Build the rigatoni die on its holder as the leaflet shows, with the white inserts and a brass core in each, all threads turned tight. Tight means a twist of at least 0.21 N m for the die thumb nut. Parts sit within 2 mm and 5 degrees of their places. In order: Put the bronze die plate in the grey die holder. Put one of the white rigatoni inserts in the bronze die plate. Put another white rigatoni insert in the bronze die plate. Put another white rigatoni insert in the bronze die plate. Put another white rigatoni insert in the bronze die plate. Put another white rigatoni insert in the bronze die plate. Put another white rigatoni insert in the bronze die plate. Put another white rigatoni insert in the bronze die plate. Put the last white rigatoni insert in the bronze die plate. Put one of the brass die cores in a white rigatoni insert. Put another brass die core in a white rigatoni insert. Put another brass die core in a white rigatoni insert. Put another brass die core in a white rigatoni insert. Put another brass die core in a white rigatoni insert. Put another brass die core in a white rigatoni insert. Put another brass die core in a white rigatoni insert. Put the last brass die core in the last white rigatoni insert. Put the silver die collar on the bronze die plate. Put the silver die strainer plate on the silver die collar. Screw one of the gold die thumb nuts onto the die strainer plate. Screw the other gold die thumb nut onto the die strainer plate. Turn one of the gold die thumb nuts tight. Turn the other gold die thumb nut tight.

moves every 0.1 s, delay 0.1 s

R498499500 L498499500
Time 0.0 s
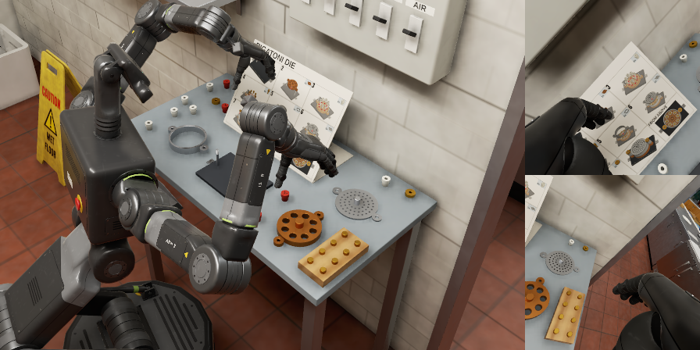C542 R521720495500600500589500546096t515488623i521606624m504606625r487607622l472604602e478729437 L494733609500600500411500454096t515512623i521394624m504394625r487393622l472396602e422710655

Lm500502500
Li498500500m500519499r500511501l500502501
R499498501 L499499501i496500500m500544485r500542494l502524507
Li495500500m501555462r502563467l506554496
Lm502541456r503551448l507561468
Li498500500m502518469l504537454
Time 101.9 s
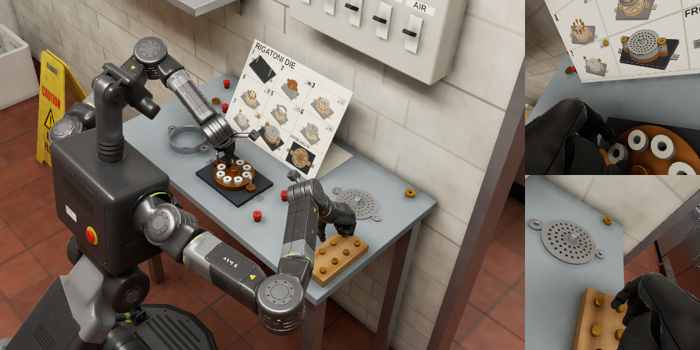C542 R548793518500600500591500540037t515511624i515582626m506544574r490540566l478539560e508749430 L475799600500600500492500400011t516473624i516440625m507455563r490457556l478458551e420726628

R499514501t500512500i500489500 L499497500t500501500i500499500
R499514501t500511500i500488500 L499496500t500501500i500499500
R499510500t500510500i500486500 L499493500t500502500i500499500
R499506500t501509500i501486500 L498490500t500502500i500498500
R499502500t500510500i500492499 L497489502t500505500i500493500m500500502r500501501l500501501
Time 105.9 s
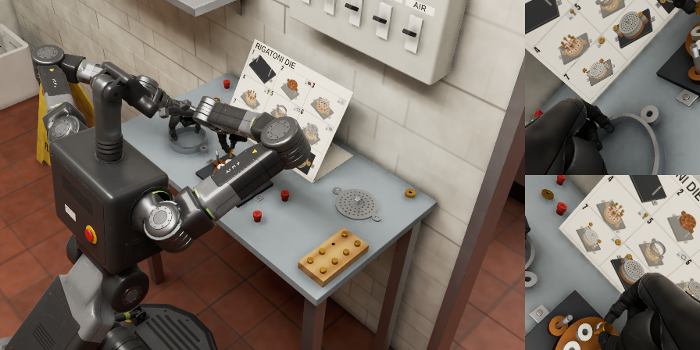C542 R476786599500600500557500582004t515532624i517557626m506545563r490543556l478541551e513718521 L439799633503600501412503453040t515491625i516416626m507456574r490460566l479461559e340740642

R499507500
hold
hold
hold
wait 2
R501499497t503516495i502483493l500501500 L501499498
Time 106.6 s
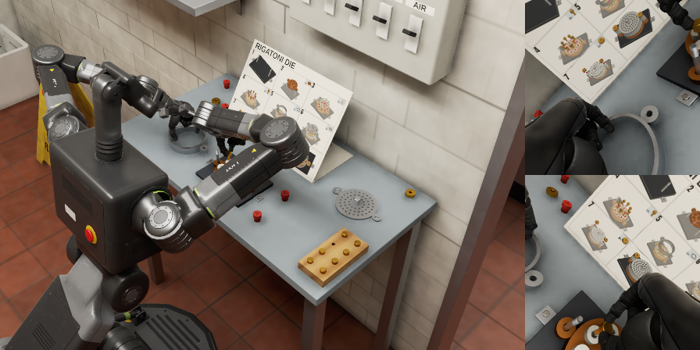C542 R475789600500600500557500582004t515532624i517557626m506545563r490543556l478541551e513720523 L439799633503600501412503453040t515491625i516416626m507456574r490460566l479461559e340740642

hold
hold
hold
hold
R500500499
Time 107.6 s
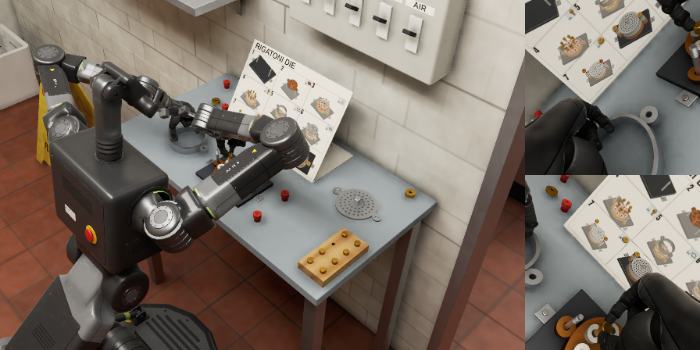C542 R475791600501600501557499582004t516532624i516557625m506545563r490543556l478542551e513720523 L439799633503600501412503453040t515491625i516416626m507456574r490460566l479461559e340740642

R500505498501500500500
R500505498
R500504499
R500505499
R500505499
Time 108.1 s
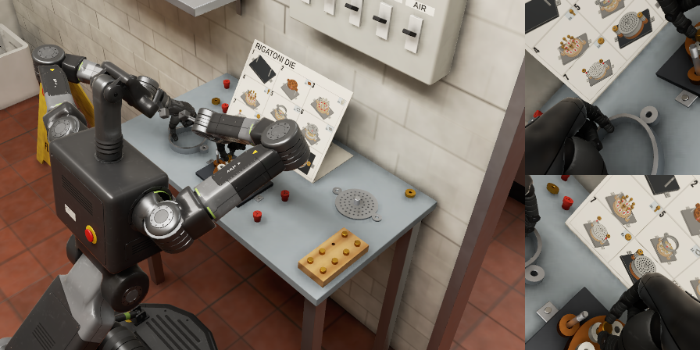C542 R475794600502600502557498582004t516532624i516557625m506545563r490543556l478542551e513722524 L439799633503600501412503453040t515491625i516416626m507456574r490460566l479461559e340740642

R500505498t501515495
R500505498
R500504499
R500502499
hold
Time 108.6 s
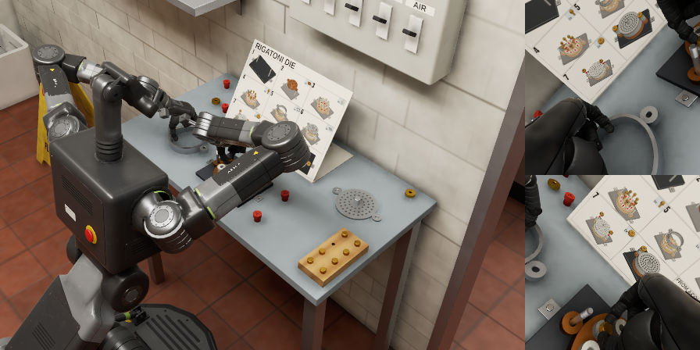C542 R475796600502600502557498582004t516532624i516556625m506545563r490543556l478542551e514724524 L439799633503600501412503453040t515491625i516416626m507456574r490460566l479461559e340740642

R500499499
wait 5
Rt501513496i503486494
R500500499t500506499i501494498
R500501499t500499500i500501500
R500500498t500499500i499501500
R500494498t500499500i499502500
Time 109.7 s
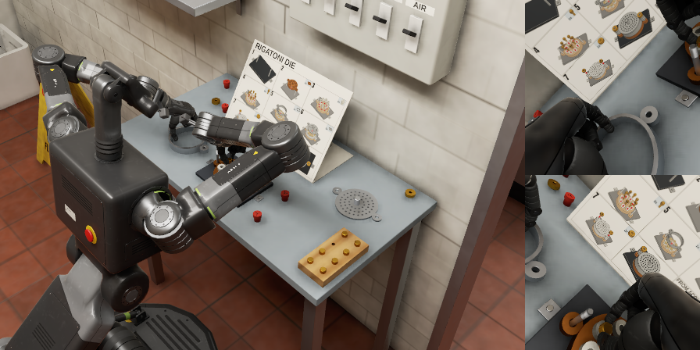C542 R475797600502600502557498582006t516530624i516558625m506545563r490543556l478542551e514724525 L439799633503600501412503453040t515491625i516416626m507456574r490460566l479461559e340740642

R500487498t500498500i499502500
R502484496501500499500t500496500i499505500m500500501
R505487491t500490500i499512500m500501504r500499502l500500503
R512492482t500486500i500517500m500499506r500498506l500499504
R519495473500501501500t500484500i500519500m500497506r500498504l501497506
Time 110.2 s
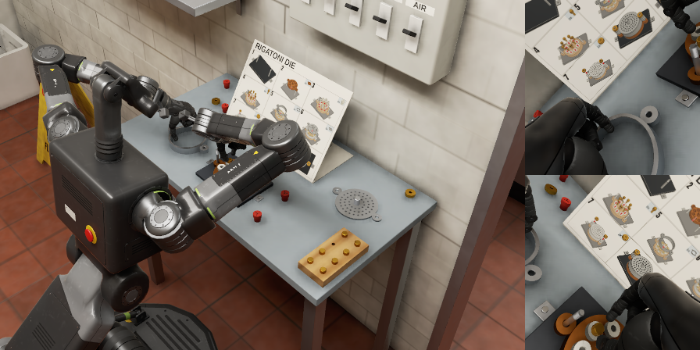C542 R476792599503600502557497582014t516525624i515564625m507545564r490543556l478542551e514722522 L439799633503600501412503453040t515491625i516416626m507456574r490460566l479461559e340740642

R527496464500502501500t499490500m500499506r500498506l501499503e517498458
R530496458500503500500t500496500i500506500m500500505r500499505e515498453
R532497455499504500500l500500502e514501448
R533498454499504500500m500500502e513505442
R533498454499504500500r500500501e509507440
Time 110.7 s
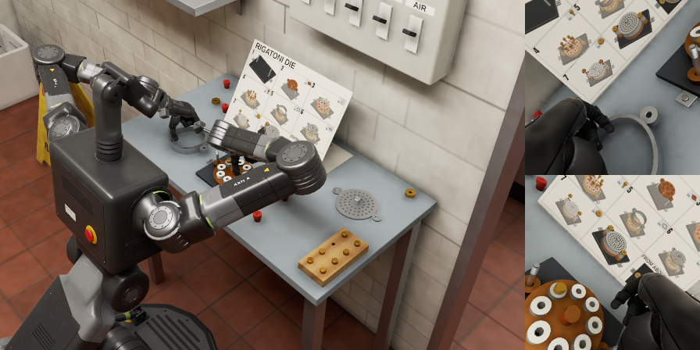C542 R489790580502600502560497580037t515511624i515582626m507544573r490540565l478540557e522722500 L439799633503600501412503453040t515491625i516416626m507456574r490460566l479461559e340740642

R533497454499505500500r500500501e505511439
R532497455499505501500l501500501e500513438
R533498454500506501500e495518436
R533498455500506500500e491521436
R533498455499506500500l500499501e486523440
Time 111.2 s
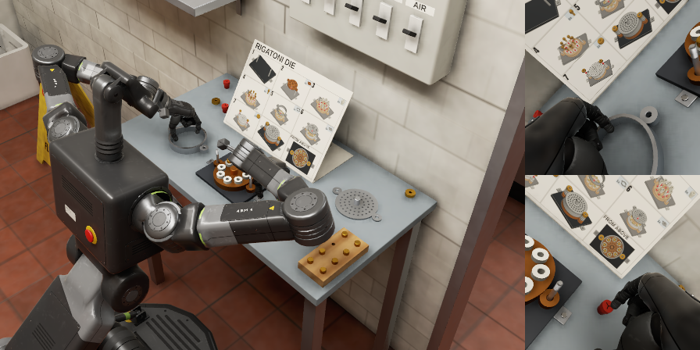C542 R506789557501600502567498574037t516511624i515582626m507544574r490540566l479540559e523728466 L439799633503600501412503453040t515491625i516416626m507456574r490460566l479461559e340740642

R532498455499505500500e481526442
R532498455499505500500
R533498455499505500500
R533498456499504500500
R531499457499504500500
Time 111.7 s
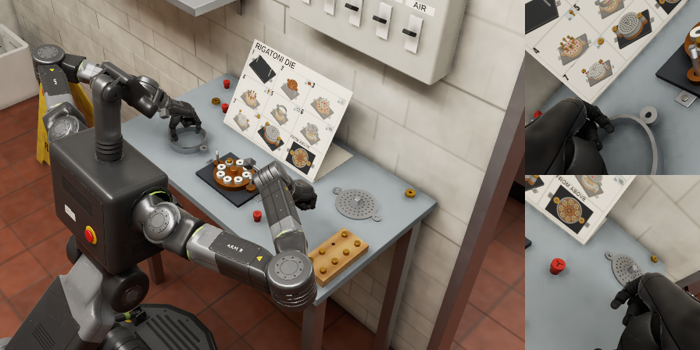C542 R524789533501600501574499567037t516511624i515582626m507544574r490540566l478539560e513743436 L439799633503600501412503453040t515491625i516416626m507456574r490460566l479461559e340740642

R530501459500503500500
R525503466500502500500
R519506473e481520485
R512508483
R508509491
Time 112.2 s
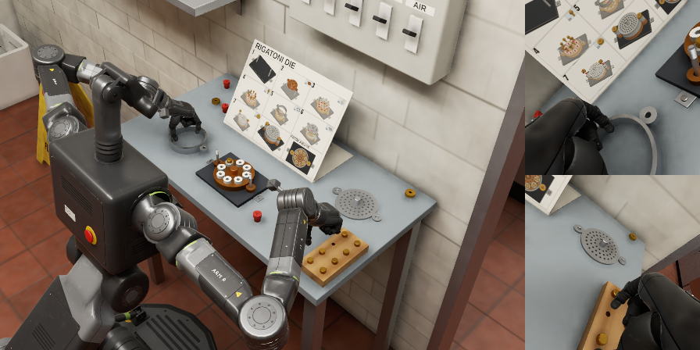C542 R537790513500600501577499564037t516511624i515582626m507544574r490540566l478539560e499756422 L439798633503600501412503453040t515491625i516416626m507456574r490460566l479461559e340740642

R503506496
hold
hold
R500499500
hold
R500502501t500506500i500495500
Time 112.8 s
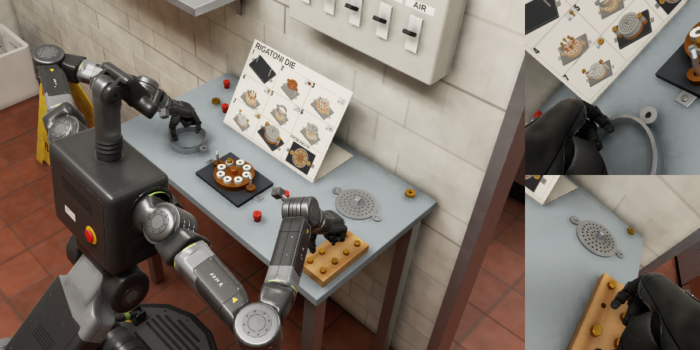C542 R539793511500600501577499564037t516511624i515582626m507544574r490540566l478539560e497759421 L439798633503600501412503453040t515491625i516416626m507456574r490460566l479461559e340740642

R500508502t500511500i500489500
R500512502499501500500t500512500i500488500
R500514502t500510500i500488500
R499513501t499510500i500487500
R499509500t500510500i501488500
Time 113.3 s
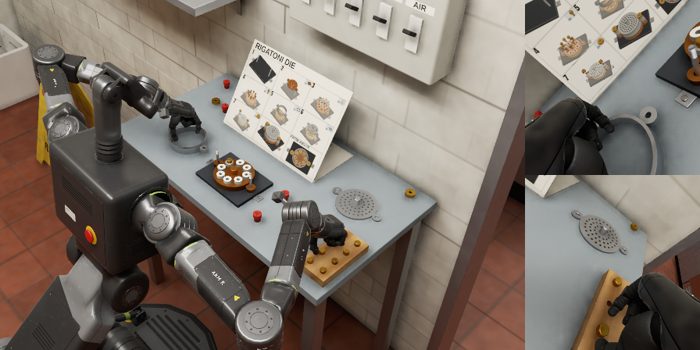C542 R540798511500600500578500563016t516524625i515568626m507544574r490540566l478539560e498758421 L439799633503600501412503453040t515491625i516416626m507456574r490460566l479461559e340740642

R500504500t500511500i501493500
R500502500t500501499i500496499
Rt500506498i501491497m500500499r500500499l500500499
Rt501512496i502485495m500500497r500500497l501500497
R499497500t501516495i503483494
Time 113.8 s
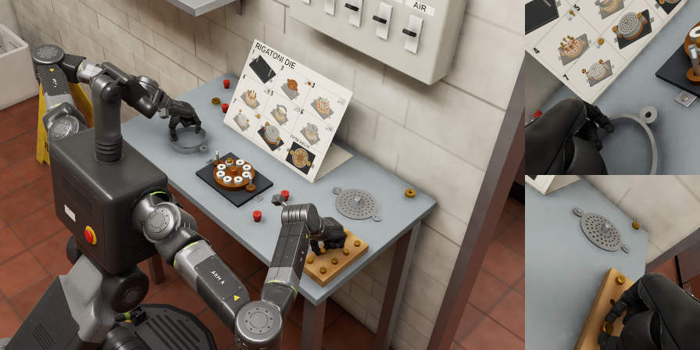C542 R540800512501600500578499563004t515531624i516558625m507544573r490540566l478539559e497758421 L439799633503600501412503453040t515491625i516416626m507456574r490460566l479461559e340740642

R499490500i503485494m500500497r500500497l501501497
R499482500i502487495m500500497r500500497l501501497
R499476500t501509498i501492498m500500497r500500497
R497477503t501507498i500494498m500500497r500500497l500500498
R493481508i501493498m500500497r500500497l500500498
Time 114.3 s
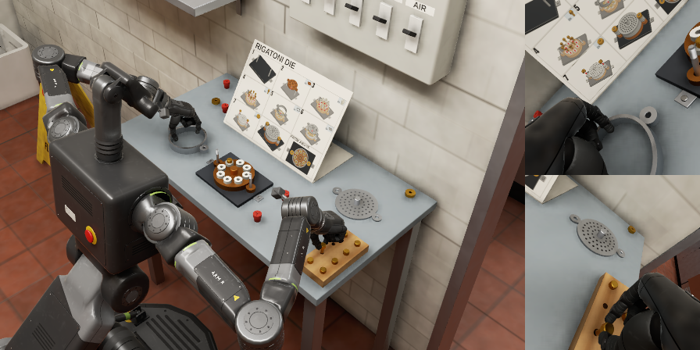C542 R539793511500600500578500563004t515532624i516558626m507544568r490540561l479540555e498757421 L439798633503600501412503453040t515491625i516416626m507456574r490460566l479461559e340740642

R488485515500499500500m500500497l500500498
R482487521500498500500m500500497r500501498l500501498
R476489528500496500500
R470492534500494500500
R466493539500493500500m500501499r499502499l500501500
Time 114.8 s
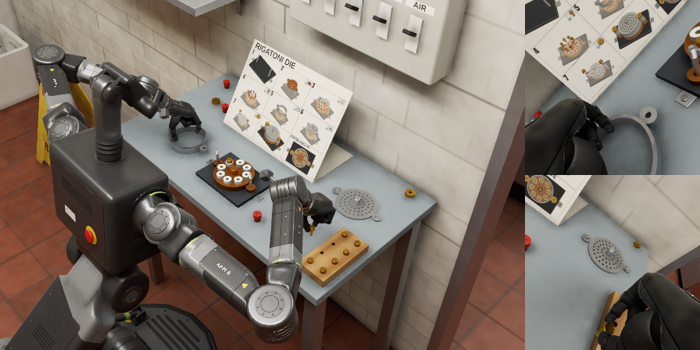C542 R531786522500600500575500566004t515532624i516558626m507544564r490541558l479541552e504751426 L439798633503600501412503453040t515491625i516416626m507456574r490460566l479461559e340740642

R464494541500492501500t501508498i501491497e524468535
R464496542500491501500t502510497i502490496l500501499e523464540
R464496541500490500500t502512497i502488496m500500499r500501499
R464496541500489500500t501510497i501490497
R464496541501489500500t501508498i501492498
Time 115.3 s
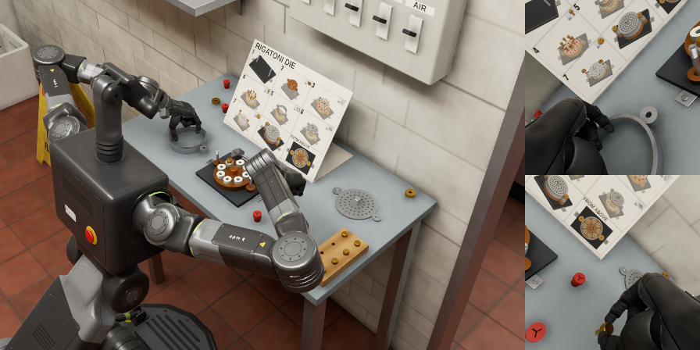C542 R513784544500600499563500577004t516532624i516557625m507545563r490543556l478542551e517735446 L439799633503600501412503453040t515491625i516416626m507456574r490460566l479461559e340740642

R464495541501489500500i501493498
R463496541501489500500t501509498i502491497e507475555
R464496541500489501500t501508498e503477555
R463495541500489501500t501510497i502490496e499481556
R464496540501490500500t501512497i501488496e496486555
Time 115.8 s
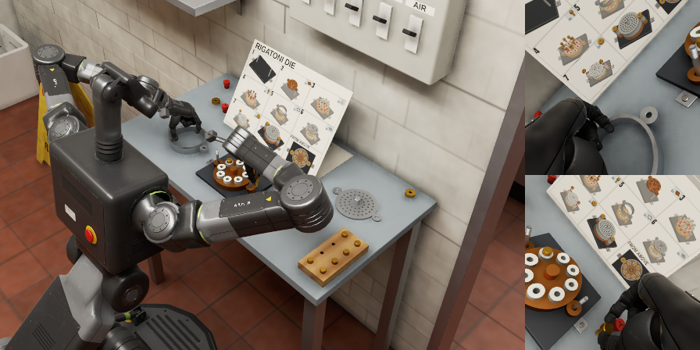C542 R494782566500600499547501588004t516532624i517557626m507545563r490543556l478542551e523721474 L439799633503600501412503453040t515491625i516416626m507456574r490460566l479461559e340740642

R465496540501491500500t501514496i501487495e493488553
R467498537501492500500t501515495i502485494e491492550
R470500533501493500500t501513496i502487495e490495544
R475502528501495500500t501511497i502489496e491499537
R479505523501496500500t501509497i501490497e491501532
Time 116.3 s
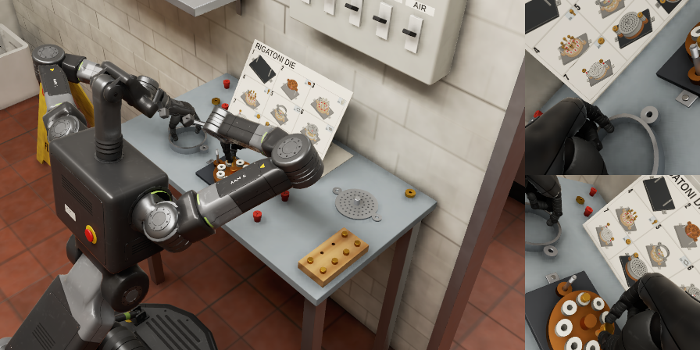C542 R477782586501600499533500594004t515532624i516557625m507545563r490543556l478542551e519716501 L439799633503600501412503453040t515491625i516416626m507456574r490460566l479461559e340740642

R483507519t501507498i501493498
R487510514500499500500
R491512509
R495514505m500500501
R498510501
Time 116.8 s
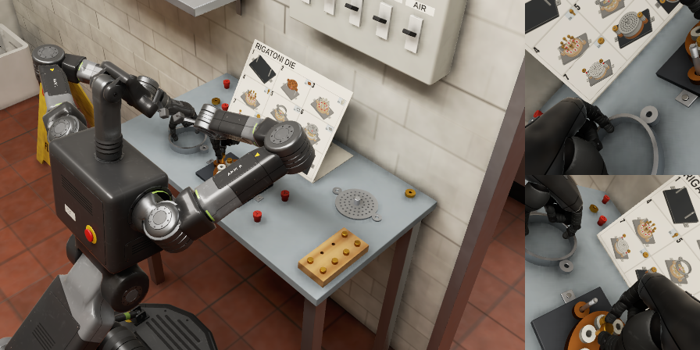C542 R470787595500600499530501595004t516532624i516558626m507545563r490543556l478542551e515717515 L439799633503600501412503453040t515491625i516416626m507456574r490460566l479461559e340740642

R499504499
hold
hold
hold
R498500498501500500500
R497501498502500500500
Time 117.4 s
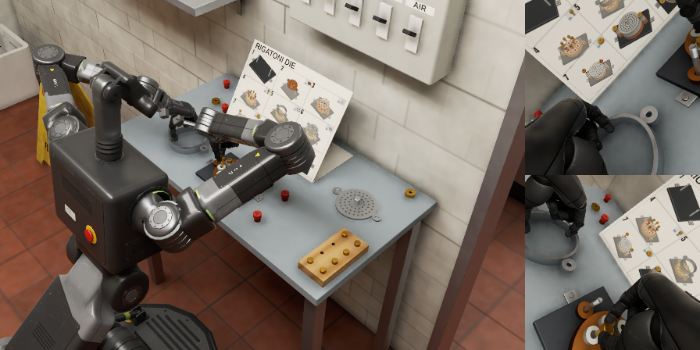C542 R469789595500600500530500595004t516532624i516558626m507545564r490543556l478542551e515719517 L439799633503600501412503453040t515491625i516416626m507456574r490460566l479461559e340740642

R498502498
R500502498502500500500
R500503498
R500504498
R499505498501500500500
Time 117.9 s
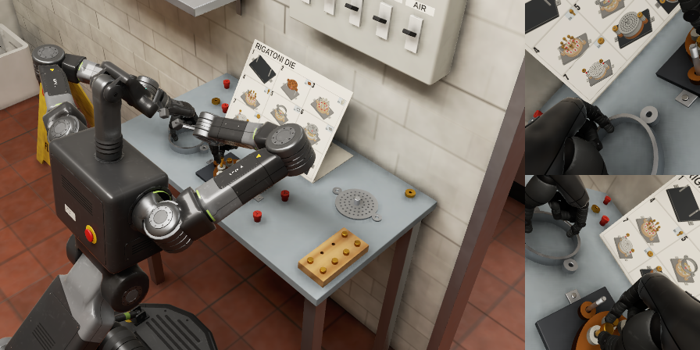C542 R469791595501600502530498595004t516532624i516558626m507545564r490543556l478542551e516720517 L439799633503600501412503453040t515491625i516416626m507456574r490460566l479461559e340740642

R500505498
R500505499
R500505499
R500505499e499499502
R500505498e500500501
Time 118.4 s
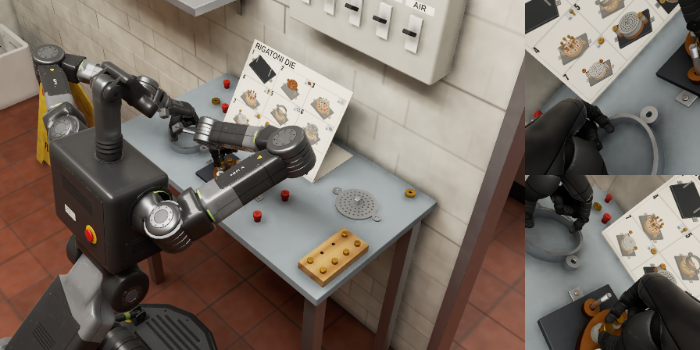C542 R469795595500600503530497595004t516532624i516558626m507545564r490543556l478542551e516722518 L439799633503600501412503453040t515491625i516416626m507456574r490460566l479461559e340740642

R500504499
R500504499
R500502499
hold
R500499499i502490497
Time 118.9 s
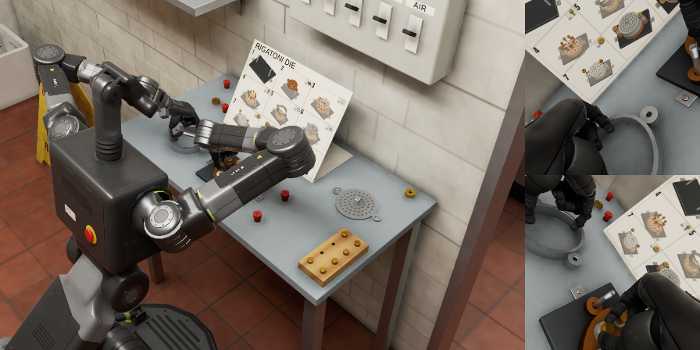C542 R469796595501600503530497595004t516532624i516557626m507545564r490543556l478542551e517723519 L439799633503600501412503453040t515491625i516416626m507456574r490460566l479461559e340740642

Rt501508498i502490496m500500499
hold
hold
Rt501509497i501491497
hold
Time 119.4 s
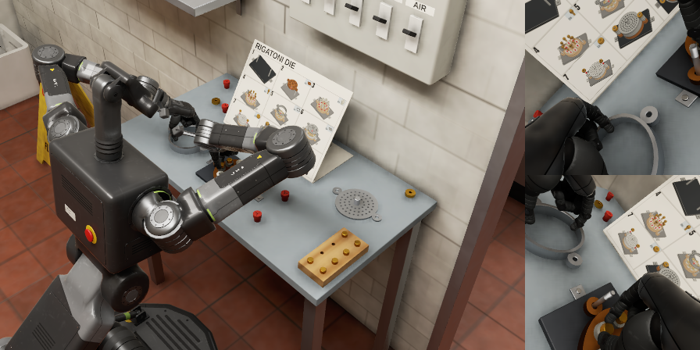C542 R469796595501600503530497595004t516531624i516557625m507545563r490543556l478542551e517723519 L439799633503600501412503453040t515491625i516416626m507456574r490460566l479461559e340740642

R500499498t501506498i501494498
Rt500501500i500498499
R500500499t500499500i500501500
Rt500499500i500501500
R500498499t500498500i500502500
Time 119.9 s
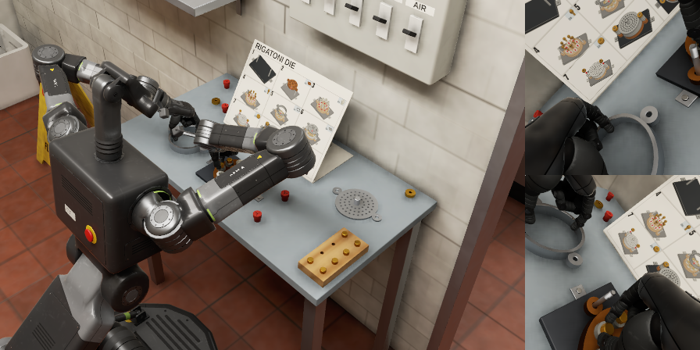C542 R469797595501600503530497595006t515530624i516558625m507545563r490543556l478542551e517723519 L439799633503600501412503453040t515491625i516416626m507456574r490460566l479461559e340740642

R500491498t500498500i500503500
R501486497t500493500i499509500m500500502r500499502l500499501
R504486495t500489500i499514500m500497504r500498504l500500503
R509489492t500485500i499518500m499499507r500499503l500499503
R518492486t500487500i500515500m499500506r500499506l501498506
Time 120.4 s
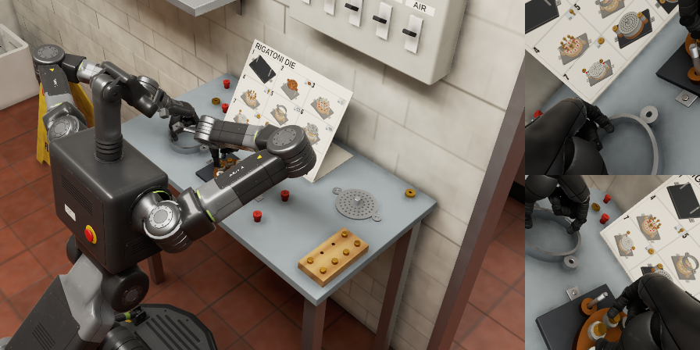C542 R470792594501600503530497595020t515521624i515570625m507543566r490541559l478542553e517721516 L439799633503600501412503453040t515491625i516416626m507456574r490460566l479461559e340740642

R528495478500501500500t500492500m500500506e512498465
R537496471500503500500t500497500i500504500m500500505r500499505l500500503
R542496467500504500500r500500502l500500502
R543497465499505500500r500500502
R544498465499506500500e507508445
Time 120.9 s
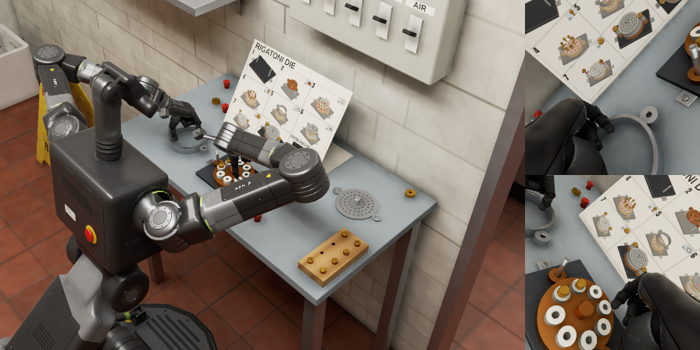C542 R487790581501600503534497594036t515511624i515582625m506543574r490540565l478540558e523722497 L439799633503600501412503453040t515491625i516416626m507456574r490460566l479461559e340740642

R544498465499507500500e503508445
R544497465499507500500e500512446
R544497465499507500500e496512449
R544498465499507500500e493513452
R545498465499508500500
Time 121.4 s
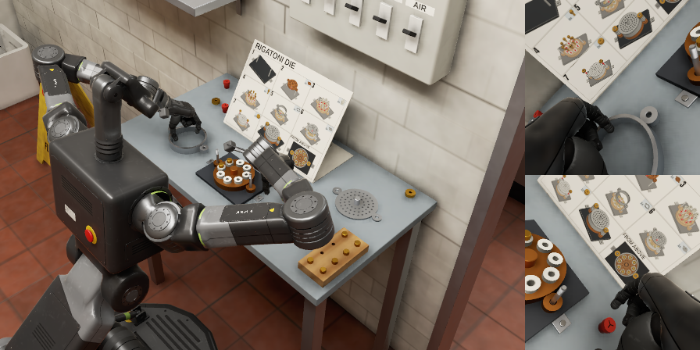C542 R510789563500600502545498589036t515511624i515582625m506543574r490540566l478540559e524728468 L439799633503600501412503453040t515491625i516416626m507456574r490460566l479461559e340740642

R544497466500508500500
R544497465499507500500
R544497465499507500500
R545498466499507500500
R544499466499506500500
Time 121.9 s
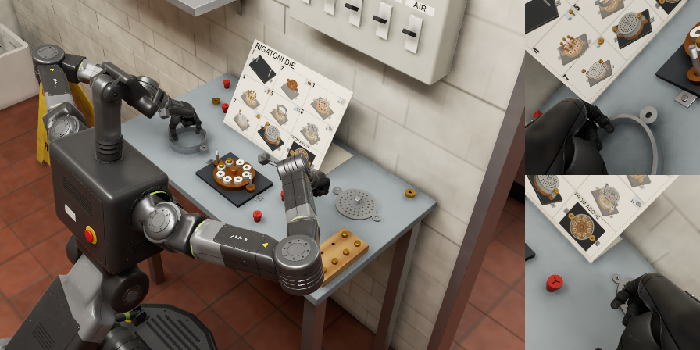C542 R535788543500600501558499581036t515511624i515582625m506543574r490540566l478540559e516739443 L439799633503600501412503453040t515491625i516416626m507456574r490460566l479461559e340740642

R542500467499505500500
R538501470500504499500
R532503475
R524506481
R516508487
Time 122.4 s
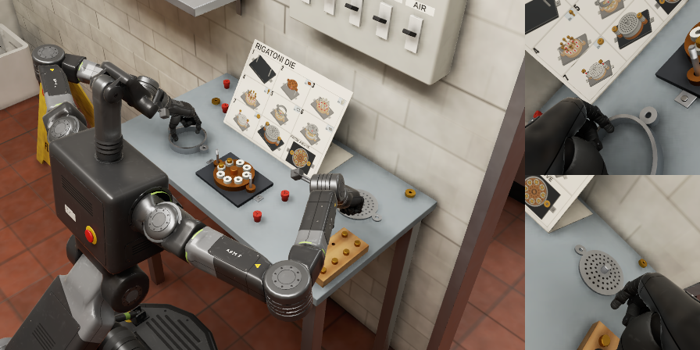C542 R552790529500600501562499578036t515511624i515582625m506543574r490540566l478540559e512745436 L439799633503600501412503453040t515491625i516416626m507456574r490460566l479461559e340740642

R508508493
R503505497
hold
hold
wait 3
R498499502
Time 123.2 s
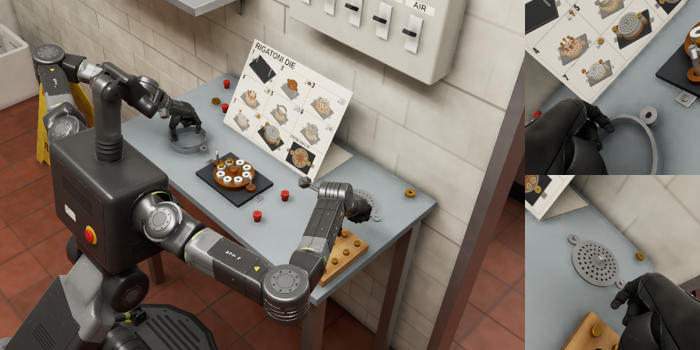C542 R556793526500600500562499578036t515511624i515582625m506543574r490540566l478540559e511746434 L439799633503600501412503453040t515491625i516416626m507456574r490460566l479461559e340740642

hold
hold
hold
R500504499500501500500t500504500i500496500
R500510499t500510500i500490500
R500514499499501501500t500512500i500488500
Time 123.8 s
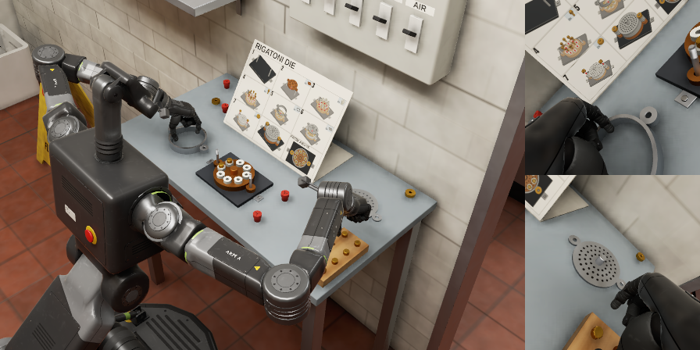C542 R556793527500600500563499578035t515512624i515581625m506543574r490540566l478540559e511746434 L439799633503600501412503453040t515491625i516416626m507456574r490460566l479461559e340740642

R500514499t500511500i500488500
R500511500500500500500t500510500i500488500e501499501
R499506500t500509500i501488500e501498500
R499502500t499510500i500494500e501499500
Rt500506500i501496500e501500500
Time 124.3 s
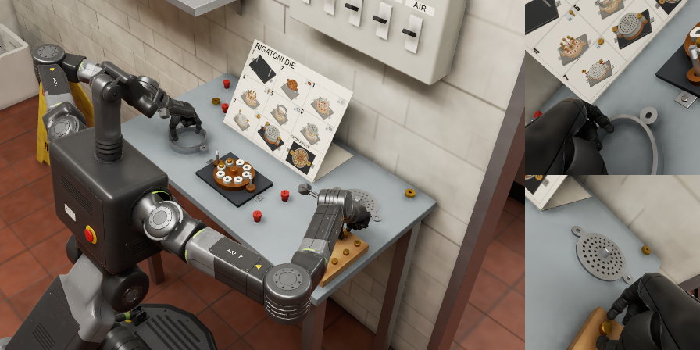C542 R556800526500600500563500578010t515528624i515563626m506543574r490540566l478540559e512746435 L439798633503600501412503453040t515491625i516416626m507456574r490460566l479461559e340739642

Rt500504499i501493498m500500499r500500499
R499499499t501509497i502487496m500500497r500500497l501500498
R499493499t502515494i503482493
R499485500m500500497r500500497l501500497
R499478501t502516494i503483494m500500497r500500497
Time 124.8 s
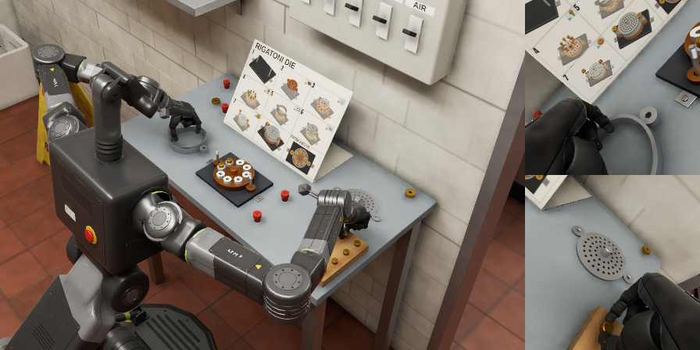C542 R556799526499600500563501578003t515532624i516558625m506543572r490540564l479540558e511746435 L439799633503600501412503453040t515491625i516416626m507456574r490460566l479461559e340739642

R498475501i502484494m500500497l500500498
R494477502m500500497r500500497l500500498
R488482504
R480486506t502516495m500500497r500501497l500501498
R474488508500499500500
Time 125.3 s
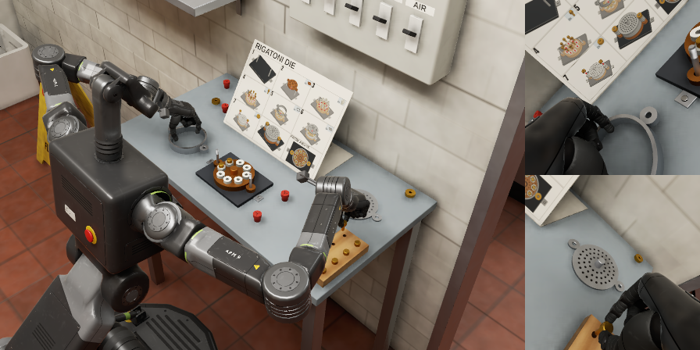C542 R553788528500600500563500578003t515533624i516558625m506544568r490540560l479540554e511745435 L439799633503600501412503453040t515491625i516416626m507456574r490460566l479461559e340739642

R466490512m500500497r500501498l500501498
R460493515500498500500
R454496516m500501498r500501498l500501498
R452497518500498500500e505487511
R452498518500498500500e507482514
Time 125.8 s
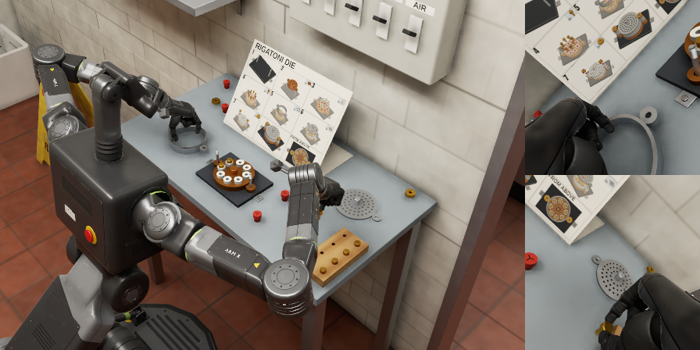C542 R536785534500600500562500579003t515533624i516558625m506544564r490541557l478541552e512743436 L439799633503600501412503453040t515491625i516416626m507456574r490460566l479461559e340739642

R454498519500497500500i503483494m500501499r499501499
R457499521500497501500
R459499523500497501500
R461500525
R463499527500498500500e511473544
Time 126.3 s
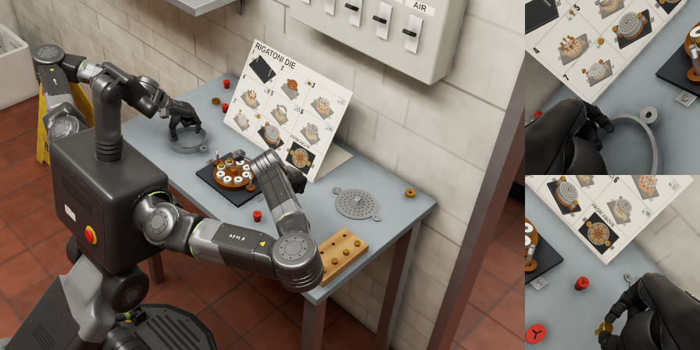C542 R511785546500600500558500582004t515533624i516557626m506546563r490543556l478542551e519731452 L439799633503600501412503453040t515491625i516416626m507456574r490460566l479461559e340740642

R465499528500497500500e508473547
R465499529500497500500e507477549
R465499528500498501500e503479551
R465499528500498501500e499480553
R465499530501498500500e496482554
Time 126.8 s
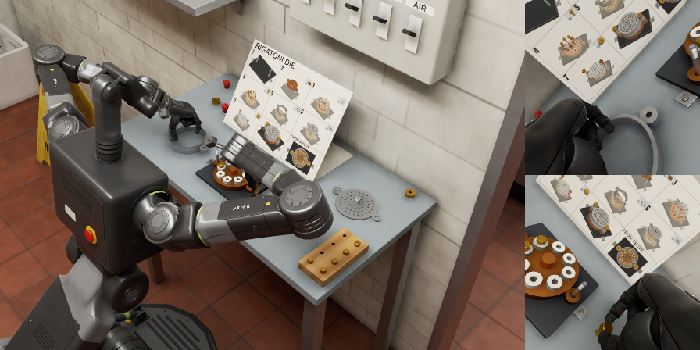C542 R494785560500600499555501584004t515533624i516557626m506546563r490543556l478542551e522721473 L439799633503600501412503453040t515491625i516416626m507456574r490460566l479461559e340740642

R465500532501498500500e492486557
R466500535500498500500e488488558
R466501536500498500500e485491557
R470503533e485496550
R476505526501499500500e486500540
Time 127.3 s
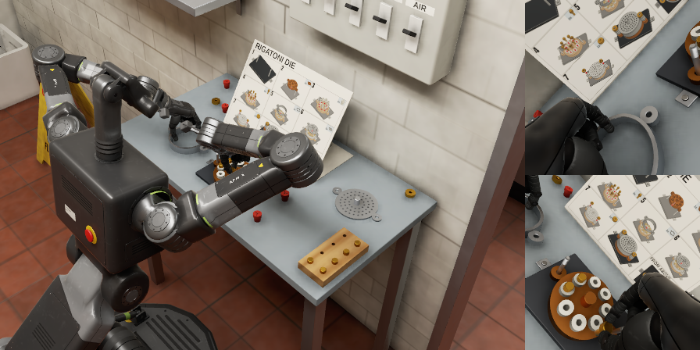C542 R477785578500600499552501586004t515533624i516557626m506546563r490543556l478542551e518713503 L439799633503600501412503453040t515491625i516416626m507456574r490460566l479461559e340740642

R484508517e491503527
R491508509
R496506503
hold
hold
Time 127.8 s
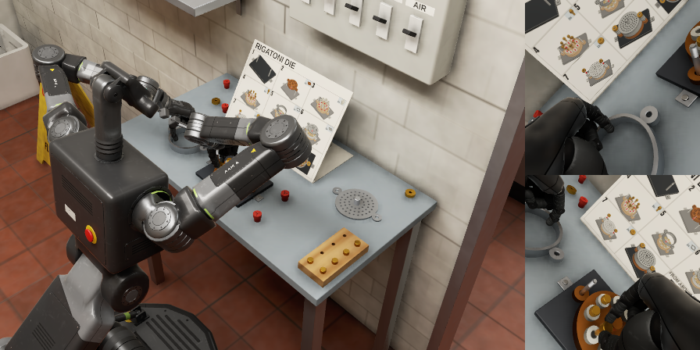C542 R469789587500600499551501586004t515533624i516557626m506546563r490543556l478542551e513714517 L439799633503600501412503453040t515491625i516416626m507456574r490460566l479461559e340740642

hold
hold
R501499499
R501499498
R501499497
hold
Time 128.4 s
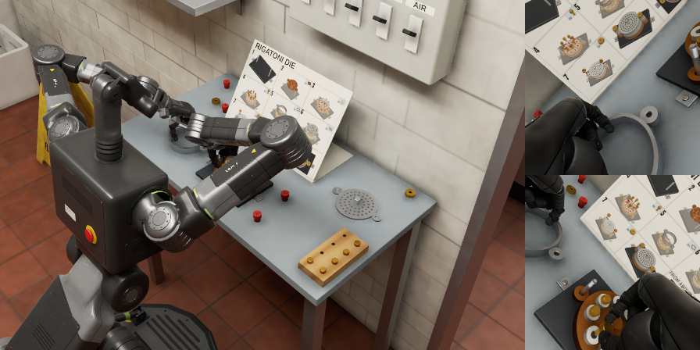C542 R469789587500600500551500586004t515533624i516557626m506546563r490543556l478542551e513714516 L439799633503600501412503453040t515491625i516416626m507456574r490460566l479461559e340740642

hold
R500499499
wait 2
R499500499501500500500
R499501499
R499502499502500499500
R499503498t501515496i503483493r500501500
